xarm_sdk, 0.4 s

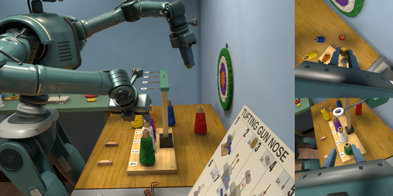R 385 -225 193, 15 73 -67, 98 -20 0, 48. L 568 75 311, 25 14 -96, 48 -88 0, 25. Base. Camera 469 -1127 494, -6 97 -26, 100 4 -5
right.set_servo_cartesian([385.0, -224.6, 193.1, -179.8, -48.0, 78.3])
right.set_gripper_position(373)
left.set_servo_cartesian([567.9, 74.8, 311.3, -179.8, -16.9, 28.5])
left.set_gripper_position(196)
base.move(0.0, 0.0, 0.0)

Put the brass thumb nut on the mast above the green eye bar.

right.set_servo_cartesian([384.9, -224.8, 193.0, -179.8, -48.0, 78.3])
left.set_servo_cartesian([527.5, -5.0, 339.8, -179.5, -17.3, 36.3])
left.set_gripper_position(162)
base.move(-0.1, 0.0, 0.0)
